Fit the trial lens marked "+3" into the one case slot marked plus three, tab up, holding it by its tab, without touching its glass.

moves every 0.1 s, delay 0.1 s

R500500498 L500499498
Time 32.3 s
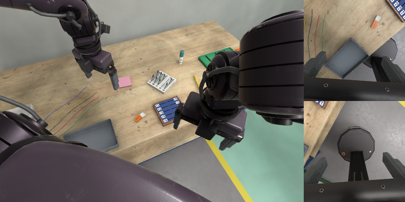C555 R528590286500600500588500453110e577483237 L455599341500600500588500453110e401502295

R500501498 L500501498
R501506499e499507501 L501506498e501506502
R501512499e500514500 L501512498e502513501
R500517498e500519500 L500517499e501519501
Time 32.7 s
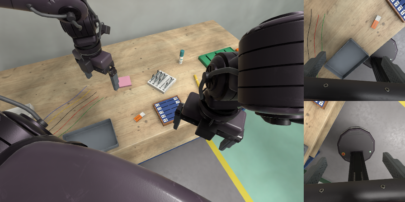C555 R528591287500600500588500453110e577482238 L455599341500600500588500453110e401501296

R500522498e499521503 L500521499e501521503
R501526499e499522505 L500525498e501522504
R501523499e500522503 L501523498e501521503
R500521498e500521502 L501521499e501521502
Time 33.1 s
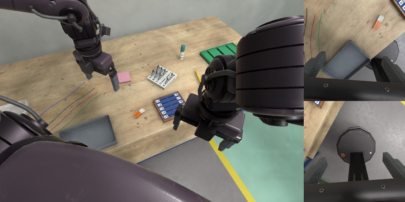C555 R528592287500600500588500453110e577483238 L455601341500600500588500453110e401503296

R500519498e500520501 L500518498e501520501
R500519498e500520501 L500518498e501519501
R500519498e500520501 L500519498e502519501
R501519499e500520501 L500519499e501520502
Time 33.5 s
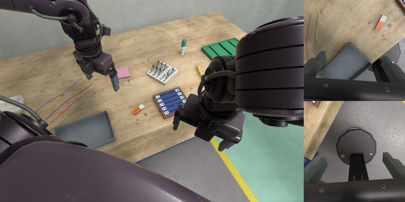C555 R528592286500600500588500453110e577482238 L455601341500600500588500453110e401502296

R501519499e500520501 L500518499e501520502
R500519499e500520501 L500518499e501519501
R500519498e499520500 L501518498e501519501
R501519498e499520500 L501519498e501520501
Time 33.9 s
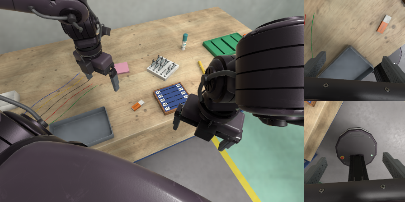C555 R528592287500600500588500453110e577482238 L455601341500600500588500453110e401502296

R501519498e500521501 L500519498e501520501
R500517499e500520500 L500517499e501519501
R500513499e500519497 L500513499e501518499
R500508499e500512498 L500507499e501511499
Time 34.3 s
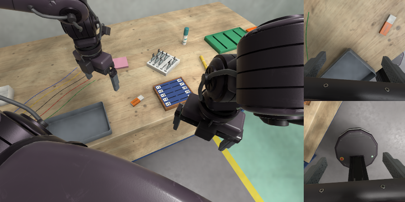C555 R528591286500600500588500453110e577482238 L455600341500600500588500453110e401502296

hold
hold
hold
hold
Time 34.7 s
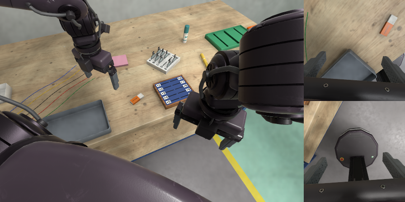C555 R528590287500600500588500453110e577483237 L455599341500600500588500453110e401502295

hold
L507500503501500500484
L514501508502501499468
L522502514504502498500
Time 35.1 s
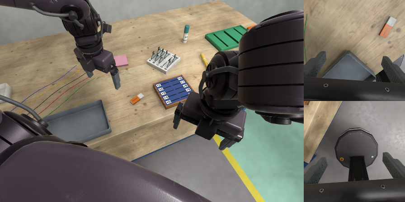C555 R528591287500600500588500453110e577483238 L457599343500600501588500453110e402502296

L529502520505502497460
L535502525507503495461
L540503528509503494460
L542503529511504493500
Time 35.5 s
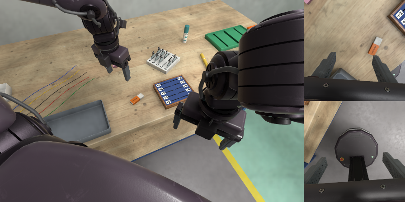C555 R528591287500600500588500453110e577483237 L468600351505600507587499450071e409501304

L544502530512505492473
L544502530512505492500e516510520
L543502530512504492482e517512521
L543502531512504492500e518514521
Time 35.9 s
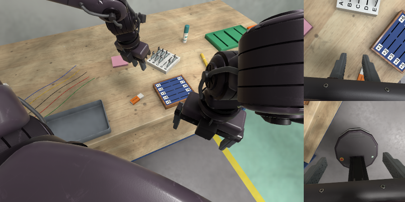C555 R528590286500600500588500453110e576483237 L490602366518595524582499443023e418503312

L542501530511504493500e520515521
L540502528509503494500e524511518
R501499498 L536501525508503495500e524512517
L530500521506502497500e520514515
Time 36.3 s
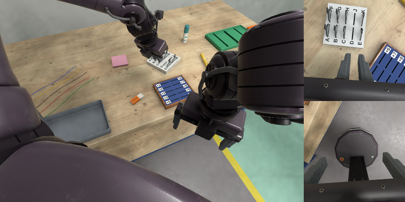C555 R528591286500600500588500453110e576483237 L508604379528589536579499439014e427508320

L524500516e520511512
L518501511
L513500508
L506499503
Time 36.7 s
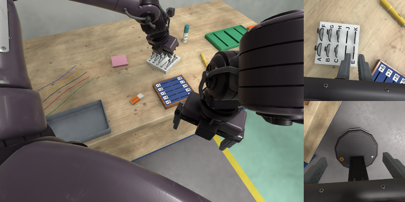C555 R528590286500600500588500453110e576483237 L517605386530587539579500438014e435512325

L501498500501500499500
hold
L500499499
L501500499
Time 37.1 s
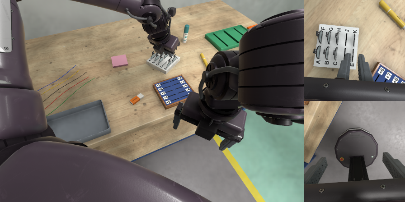C555 R528590286500600500588500453110e577483237 L518605387531586539579500438014e437513326

L501504500
L501509501
L501514501500501501500
L501517502
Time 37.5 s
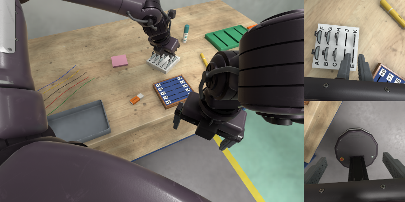C555 R528590286500600500588500453110e576483237 L519608387531587539579500438014e437514327

L502516503
L502513502
L501510501
L501506500
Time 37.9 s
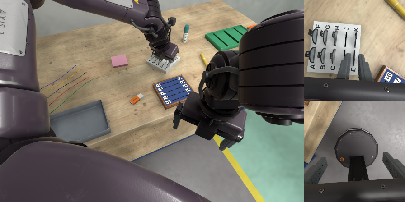C555 R528590286500600500588500453110e576483237 L519615389531587539578500438014e440517328

hold
hold
L501499498500500500486
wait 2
L500499499
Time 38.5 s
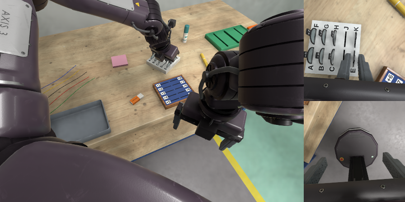C555 R528590286500600500588500453110e576483237 L520616389531587539578500438014e441518329

hold
hold
L500498499
L500495499
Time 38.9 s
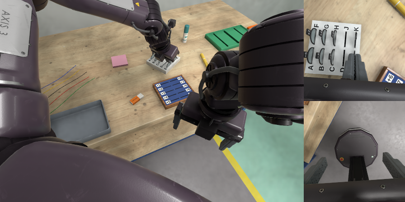C555 R528590286500600500588500453110e576483237 L519616389531587539578500438001e441518329

L500490499
L500486498
L501484498
L501484499
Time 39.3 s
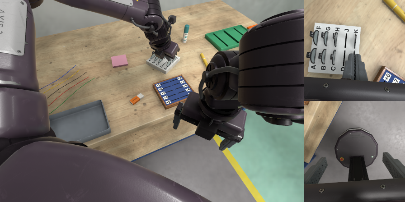C555 R528590286500600500588500453110e576483237 L519612389531587539578500438001e440516328

L500486498
L500488498
L500490499
hold
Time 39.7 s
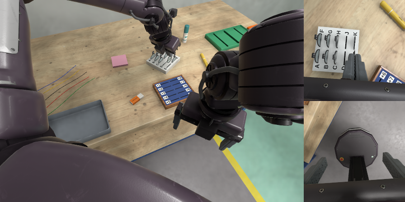C555 R528590286500600500588500453110e576483237 L519606389531587539578500438001e439514327

hold
hold
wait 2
L501498497
hold
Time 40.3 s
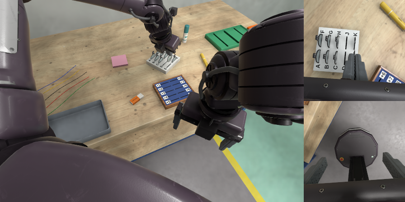C555 R528590286500600500588500453110e576483237 L519606389531587539578500438001e439513327

hold
hold
L500499491500501500500
L499499483500503500500
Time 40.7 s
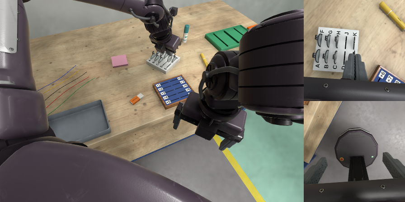C555 R528590286500600500588500453110e576483237 L520605388531587539578500437001e439513327

L499499475501507500500
L499499470501511500500
L499499467500513500500
L499500467499515500500
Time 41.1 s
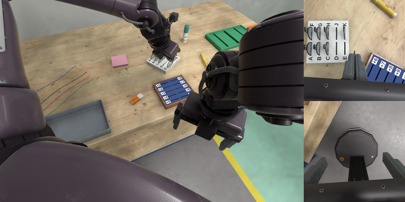C555 R528590286500600500588500453110e576483237 L519605377536586535569501428001e433512325

L500500467500517500500
L500500467500517500500
L499500466500515500500
L499501466500513500500
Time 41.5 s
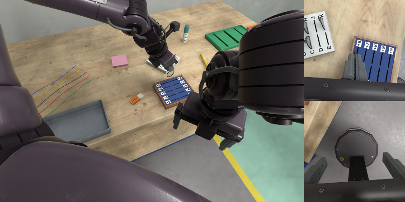C555 R528590286500600500588500453110e577483237 L519606363543587525550501413001e426512322

L499504469500509500500
L499506474500505500500
L500509483499502500500
L500509491
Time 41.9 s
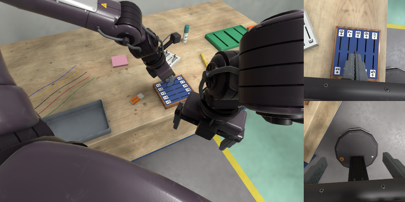C555 R528590286500600500588500453110e577483237 L518608351546586520539501408001e421512321

L500505496
L500501498
hold
hold
hold
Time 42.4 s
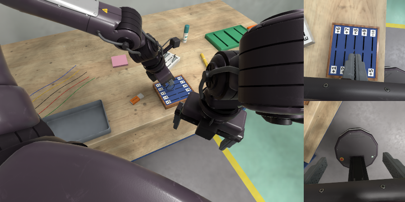C555 R528590286500600500588500453110e577483237 L518610350546587519539500408001e422513321

L500500499
L500502499501501500500
L500503499
L500503498
L500503498
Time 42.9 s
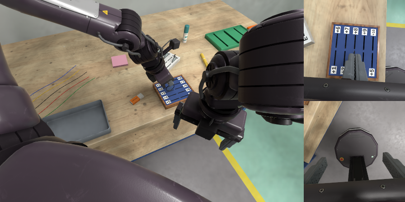C555 R528590286500600500588500453110e577483237 L518611350546586520538501408001e422514321

L500503498
L501503499
L501504499
L500504499
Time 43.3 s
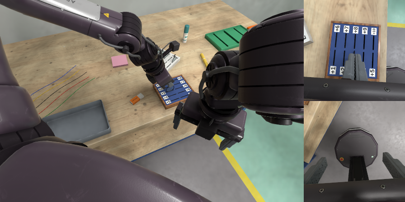C555 R528590286500600500588500453110e577483237 L518613350546586520538501408001e422514322

L500504499
L500504499
L500503499
L500502499
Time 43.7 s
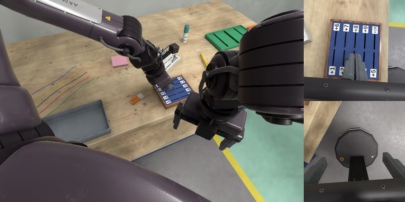C555 R528590286500600500588500453110e577483237 L518616350546586520538501408001e423515323

L501502499
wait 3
L500500499500500500513
hold
hold
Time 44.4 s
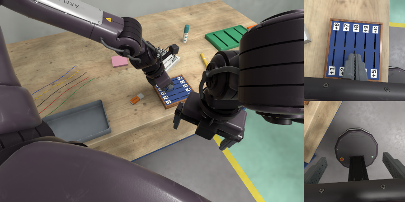C555 R528590286500600500588500453110e577483237 L518616350546586520538501408001e423515323

hold
hold
L501499498
L500496498
L498491497
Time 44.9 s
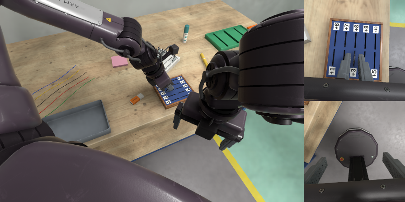C555 R528590286500600500588500453110e577483237 L518616350546586520538501408014e423516323

L497485497
L496480497
L494476496500500500516
L494473496
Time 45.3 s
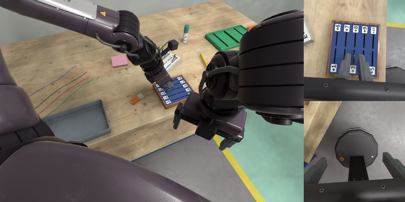C555 R528590286500600500588500453110e577483237 L516611349546586520538501408014e420514320

L495475496500500500525
L496478497
L496483497500500501516
L497487497
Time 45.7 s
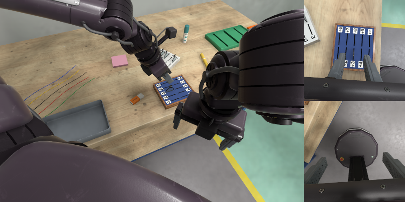C555 R528590286500600500588500453110e577483237 L514600348547586520538501408039e414511316

L499491498500500500500
hold
L500499499
hold
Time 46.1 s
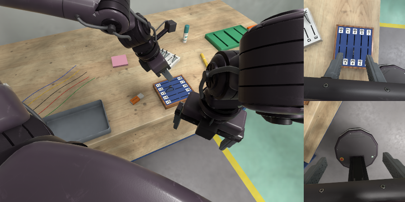C555 R528590286500600500588500453110e577483237 L513596348546586520538500408044e413510314

hold
hold
hold
hold
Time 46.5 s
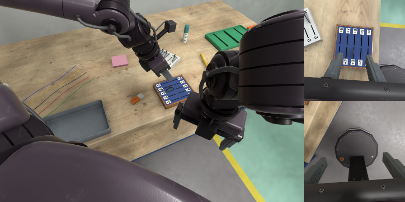C555 R528590286500600500588500453110e577483237 L513596348546586520538500408044e413510314

hold
hold
hold
hold
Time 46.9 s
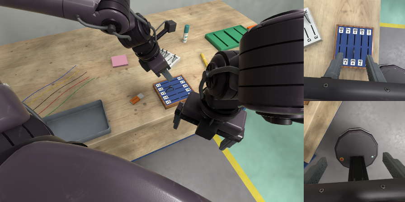C555 R528590286500600500588500453110e577483237 L513596348546586520538500408044e413510314

done
